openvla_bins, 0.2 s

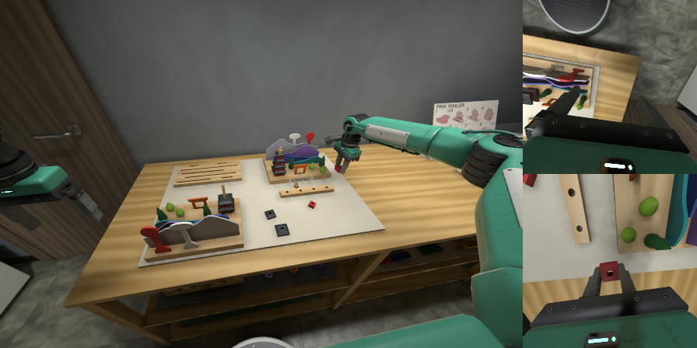R 355 -26 790, -1 77 64, -24 -62 75, 31. L -419 96 373, 0 77 63, -99 10 -12, 110. Base. Head -9 39. Camera 566, 0 -77 -63

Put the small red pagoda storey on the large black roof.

98 118 105 128 128 128 43 128 128 128 128 128 128 255 128 128 128 128 128
